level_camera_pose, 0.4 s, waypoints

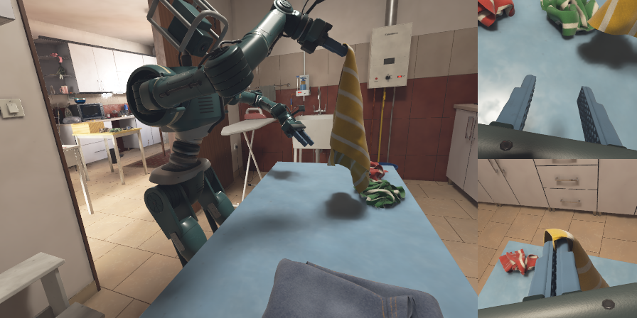R 309 -104 744, 86 50 3, 3 1 -100, 2. L 280 214 997, 49 64 -59, -68 -14 -72, 46. Base. Camera 1172, -2 25 97, 100 8 0
R577474436586550503503501400002 L570553499549564441432486428046 B500500500

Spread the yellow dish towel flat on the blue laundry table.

R583474441586550503503501400000 L573555497547552428420491441046
